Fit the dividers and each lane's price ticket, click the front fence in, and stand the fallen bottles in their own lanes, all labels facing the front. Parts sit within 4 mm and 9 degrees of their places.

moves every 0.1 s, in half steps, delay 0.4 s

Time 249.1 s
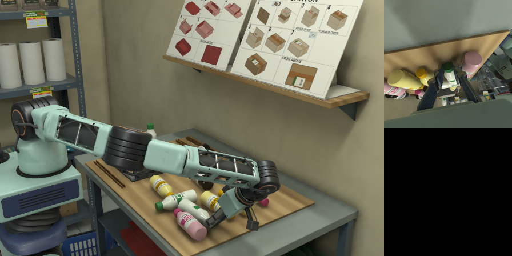C520 R515675519456577547425499433026e466591464

R523426523490454435500e458410477
R514430527493448435500e450424474
R508438533500442442500e455452475
R499448539505434449500e462480474
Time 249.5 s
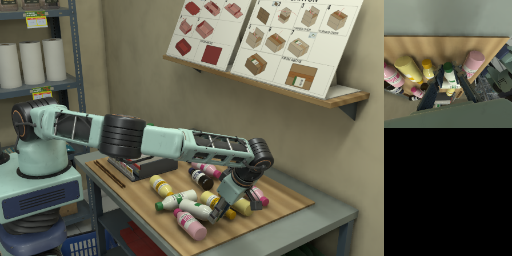C520 R519667521470588536439511422026e463583462

R489448549508430456500e466498472
R474438559510428457500e465506469
R457432567512434461500e465510469
R445432574514442466500e469512474
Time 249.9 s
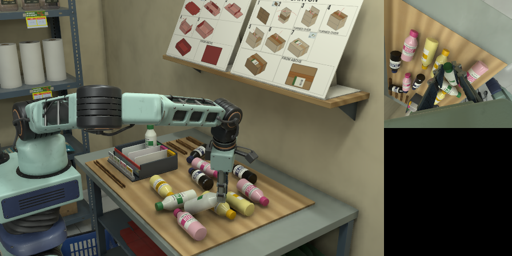C520 R522653528503596527486527405026e453566457

R436440585513446471500e481516481
R430452591514450473500e492526486
R428466594514454478500e506528494
R427478596514458481500e518526504
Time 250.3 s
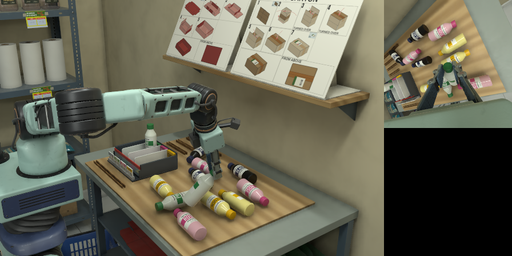C520 R516640541516591539544529415026e445566451

R426484598513458482500e529526510
R427486596512460484500e536526517
R427488596514460485500e542528523
R425490597515458483500e548532532
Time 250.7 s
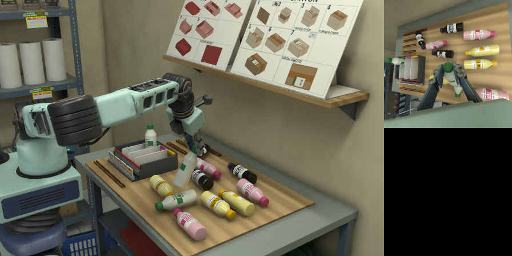C520 R500631562517583553576523440026e443569448

R425490597517458484500e552528538
R426490595516458486500e558526552
R426492598513462487500e564526560
R427494601512464488500e567520574
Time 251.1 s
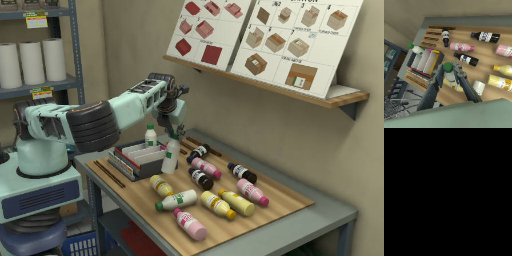C520 R487628580510576564592517464026e450574452

R430498600511470490500e563504585
R434500600510476492500e559496595
R440504599508482495500e553492601
R444504595507488497500e544488604
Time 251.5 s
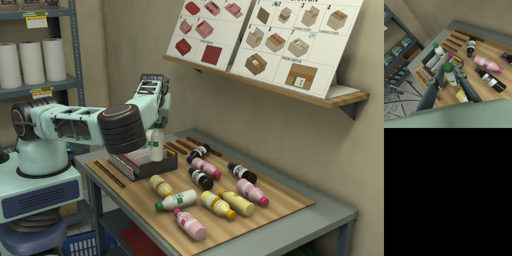C520 R468626605496568573600507499026e463579463

R455504578504492498500e533490588
R470502552501494498500e520496564
R489500526
hold
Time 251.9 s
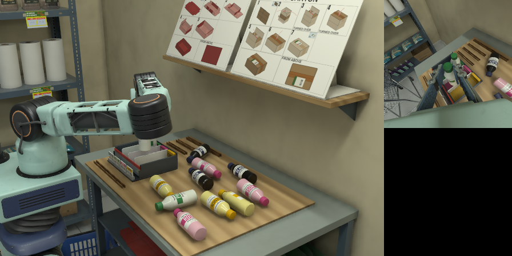C520 R454627627486564576598501517026e476579483

hold
hold
hold
hold
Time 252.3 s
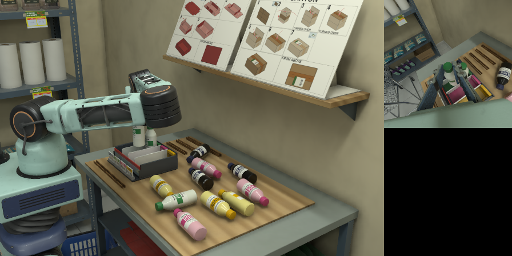C520 R448627637484563576598500521026e482578498

R502514504503500502500
R506530506506500501500
R506544506
R503550502e505536503
R502548501
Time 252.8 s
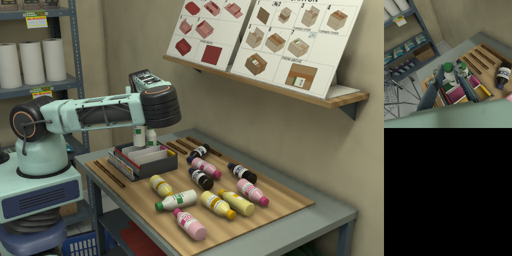C520 R448627637484563576598500521026e482578498

R500538500
R498528499
R498520499
R501510498
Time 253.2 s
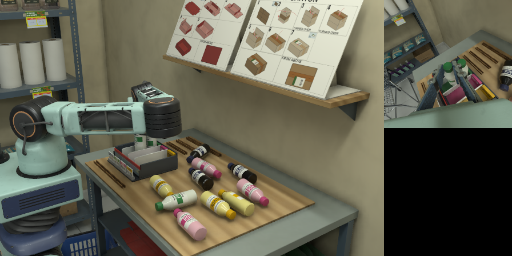C520 R449638638483561578598500521026e483585498

hold
hold
hold
R500502500498500499510
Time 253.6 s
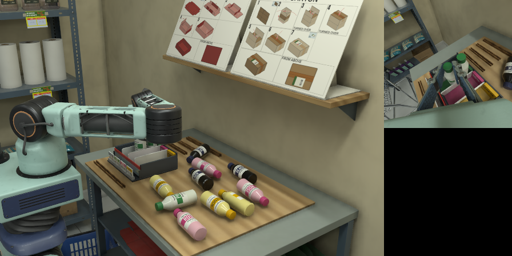C520 R449643638483561578598500521026e483589499

R500502500498500499506
hold
hold
R500488496
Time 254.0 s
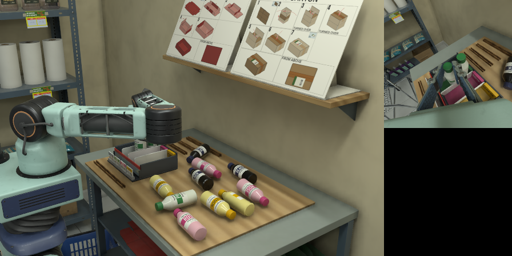C520 R449643638483561578598500521026e483589498

R502470489
R509464470493500500500
R519474446479496496500e483432473
R528496423464492490500e481430477
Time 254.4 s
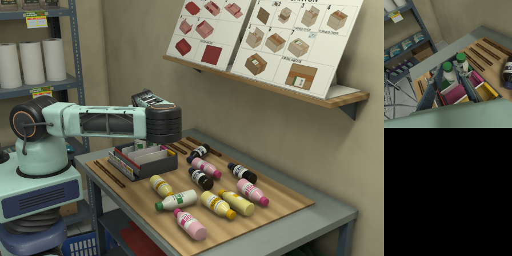C520 R449643637483561577598500521032e483589499

R535518404450490486500e483434490
R539532390441490485500e484430504
R540538388439488484500e486432519
R542538390439488481500e487434532
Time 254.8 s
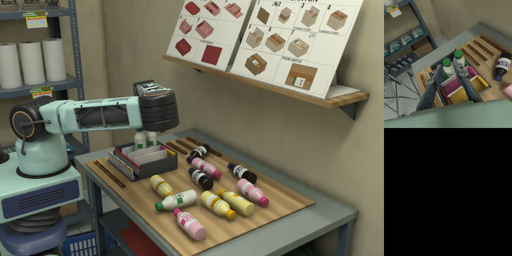C520 R452637629484569570597500523032e481579494

R542536390440488480500e487436541
R543536388438488479500e488440551
R545536387439490477500e491448558
R544534389440490475500e492458563
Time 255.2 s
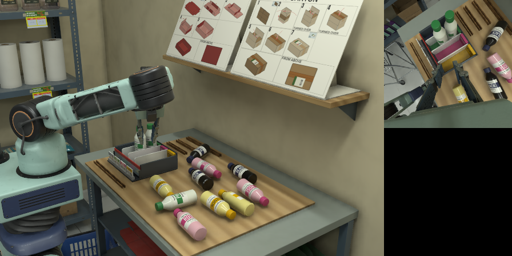C520 R461644605489593535595499531032e477565494

R543534388441488474500e496470568
R544534389441488471500e500482573
R544532389442490472500e505496573
R544530393445490471500e510512572
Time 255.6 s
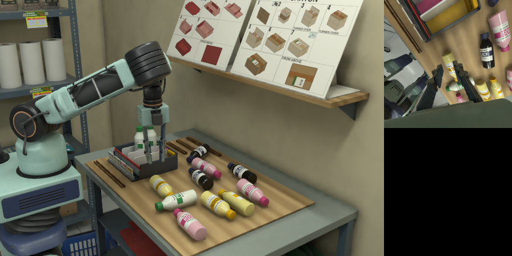C520 R470651581504600491592500538032e474552503

R541530398448488470500e516528570
R533526415456490476500e516536562
R527518437467494482500e513534543
R516510463480496490500
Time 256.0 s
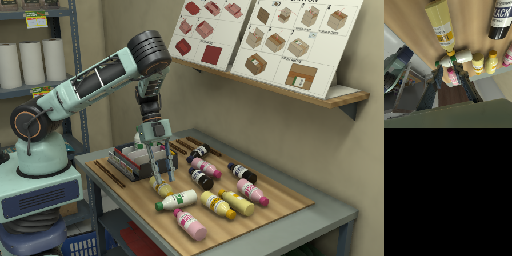C520 R478657560523587456589500545032e474548517

R507504485491498495500
hold
hold
hold
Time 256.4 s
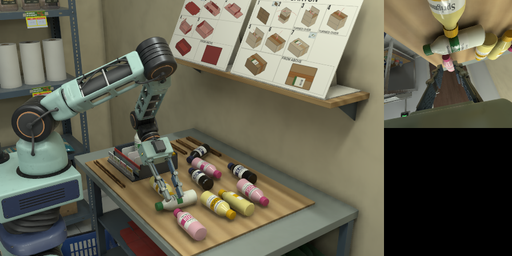C520 R486662540540562433586500551032e477554528

R502522492500500500510
R507544485
R510550483
R510544483500500500500e514534497
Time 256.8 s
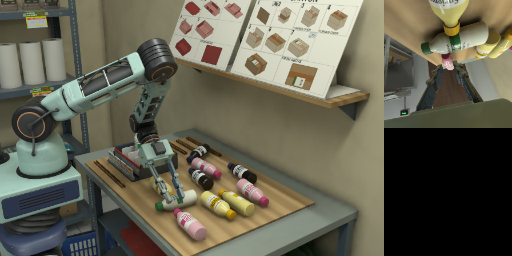C520 R486662540541561432585500552032e477556530

R505526489e510524495
R502510497
hold
hold
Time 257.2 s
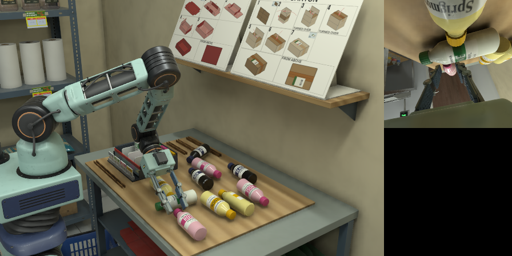C520 R488671537541560432585500552042e479561530

R500498500500500500460
R500498500500500500460
R500500500500500500461
hold
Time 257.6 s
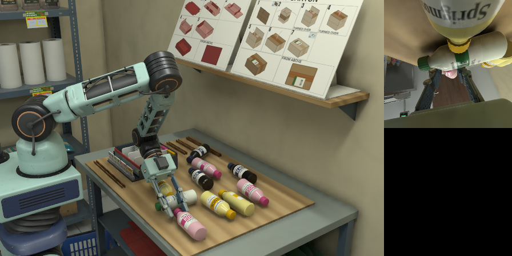C520 R489673536541560432585500552042e481564530

hold
hold
R502498501503502499500
R507488507513510498500
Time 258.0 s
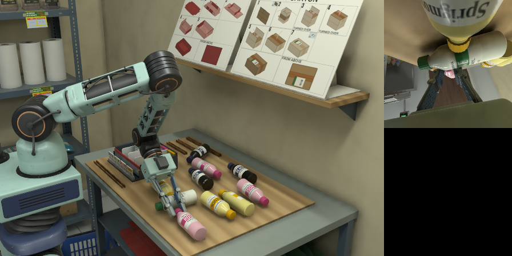C520 R489673536541560432585500552026e481564530

R514474516526518495500
R523454523544530489500
R532438529559542484500e456420389
R535426524569550483500e437420365
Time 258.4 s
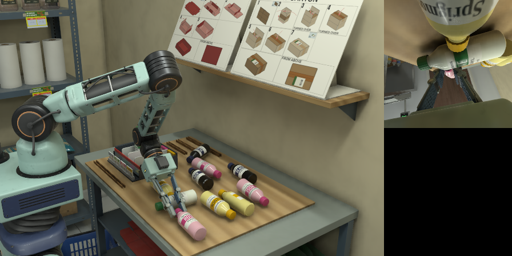C520 R489672536541561432586499551025e481563530

R531424514570550484500e421428361
R525416508571552483500e402436361
R515410509569550483500e392448373
R498402529562544484500e397458404
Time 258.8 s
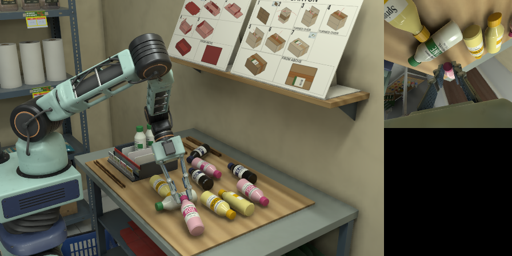C520 R494662541530581451595478522025e475550512

R481404554551538486500
R468428583541530490500
R459452606536526491500e488476520
R452472616532522494500
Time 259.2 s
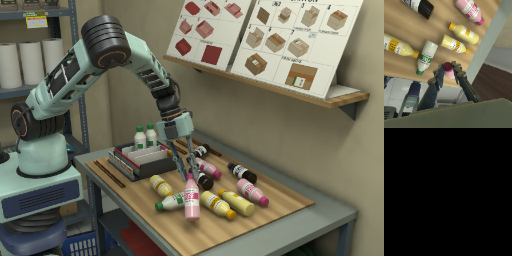C520 R499646543528595484592469476025e454536482

R451480618529520494500
R450484620529520494500e515470572
R450484620529520494500e515472579
R453486616528518496500e511474589
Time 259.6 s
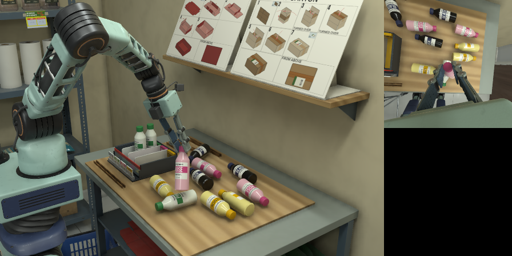C520 R491629563537592511578476442025e443529477

R451488618526516495500e511476601
R453492619521514496500e517488611
R455496620516512496500e522500617
R456500618513508498500e525514616
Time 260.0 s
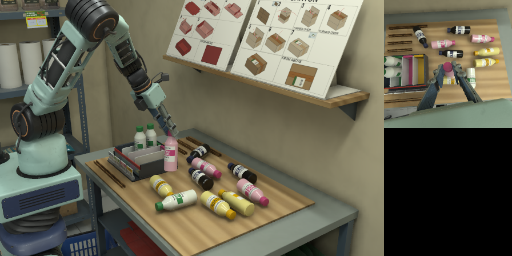C520 R482626586543587523568485428025e445523493

R460504612510504499500e524524606
R468504591507504500500e520526587
R477502561505502499500e510520560
R488500530
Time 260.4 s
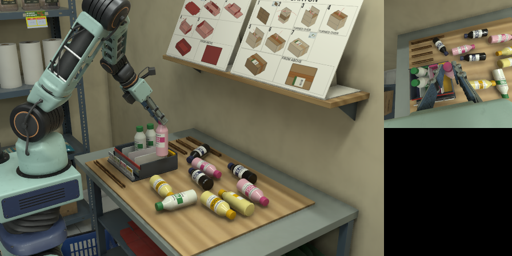C520 R470625616550581532559496419025e449520518

hold
hold
hold
R502514504
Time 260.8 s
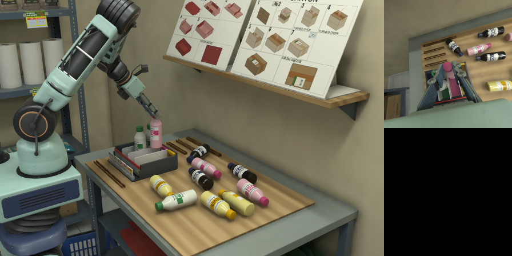C520 R464625634551579534557499418025e453524537

R505530508
R503544507501500498500
R502552501
R500548500
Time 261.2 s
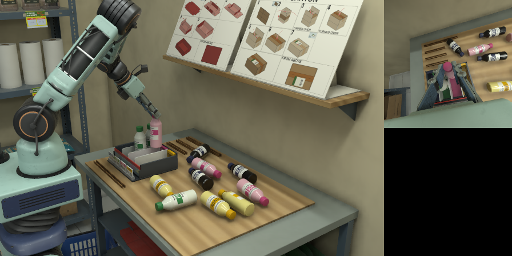C520 R464626634551578535557499418025e453525538

R500538500e520528517
R498528499
R498520499
R500510500
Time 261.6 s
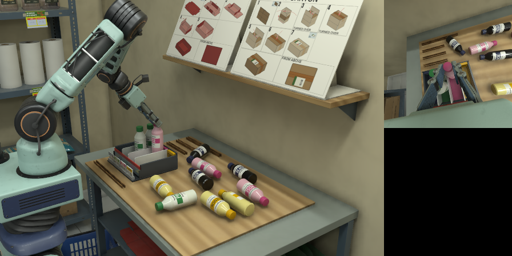C520 R465636635552578535557499418025e456529544

hold
hold
R500502500499500502510
R500502500500500500507
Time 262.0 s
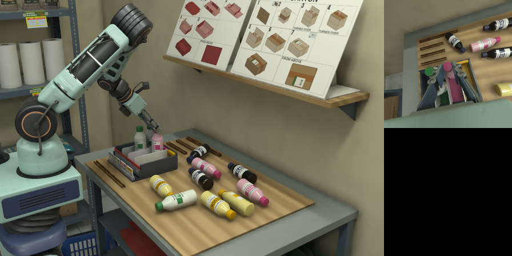C520 R465642635552578535557499418025e459534547

R498502499500500500500
hold
R497488498
R494468494
R495448490501504505500
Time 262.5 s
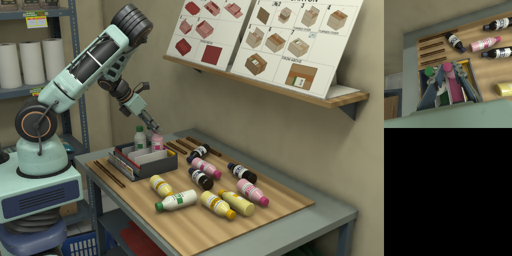C520 R465642635552578535557499418032e460534547

R501432487502512515500
R522440479504526533500e499480429
R545464469507540554500e534514418
R562484463510550565500e558544413
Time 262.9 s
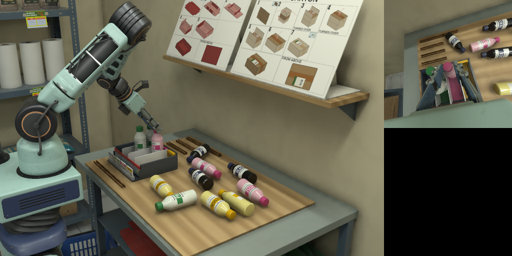C520 R464639634552578535557499418032e458532545

R571496461512554568500e564566417
R569500460510554567500e562576425
R569500460510552567500e556582436
R569504460510552567500e550586441
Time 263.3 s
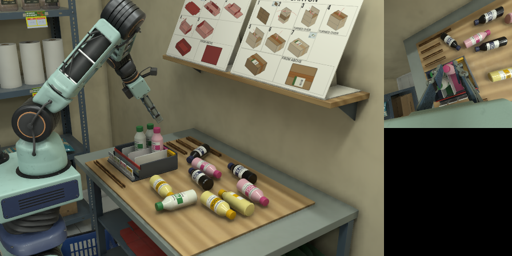C520 R467628631542586530544510411032e458528531

R569508460510552567500e543590449
R572520459510552567500e537594455
R576536455510552565500e532600459
R574558459508544556500
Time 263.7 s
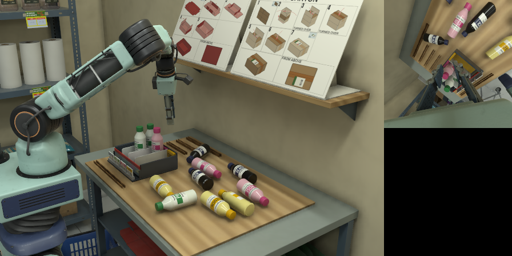C520 R483627621501596529488529405032e471544514

R565582462506532541500
R558598467504522528500e515592491
R554600470503516518500e512582500
R560594466501510510500e509572512
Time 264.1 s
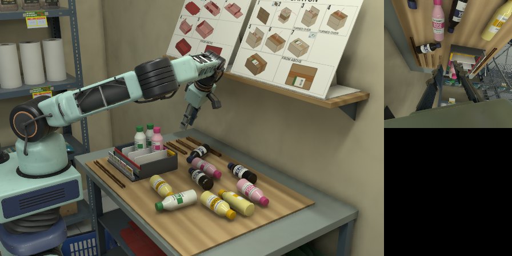C520 R499631611468585542440517422032e480565504

R572576462500508507500e508562526
R571554461e505548534
R559528465
R536506480498500499500
